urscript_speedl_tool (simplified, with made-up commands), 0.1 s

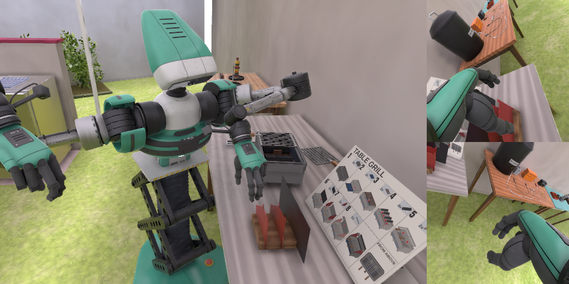R -333 343 448, 0 100 0, 87 0 -50, 32, tips 15 23 124, 24 71 126, 6 71 125, -10 41 66, -21 40 60. L 107 485 652, 4 99 -11, -39 11 92, 83, tips 15 2 125, 24 -96 125, 6 -96 125, -10 -40 66, -21 -39 59. Base. Camera 709, 1 45 89, 100 -2 0

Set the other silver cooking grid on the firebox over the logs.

right: speedl(in_tool([0.000, 0.000, 0.000, 0.00, 0.00, 0.00]), a=5)
right: rq_move(169)
right: set_thumb([0.000, 0.000, 0.000])
right: set_index([0.000, 0.000, 0.000])
right: set_middle([0.000, 0.000, 0.000])
right: set_ring([0.000, 0.000, 0.000])
right: set_little([0.000, 0.000, 0.000])
left: speedl(in_tool([-0.196, -0.007, 0.003, 0.03, -0.01, -0.71]), a=5)
left: rq_move(34)
left: set_thumb([0.000, 0.000, 0.000])
left: set_index([0.000, 0.000, 0.000])
left: set_middle([0.000, 0.000, 0.000])
left: set_ring([0.000, 0.000, 0.000])
left: set_little([0.000, 0.000, 0.000])
set_base([0.000, 0.000, 0.00])
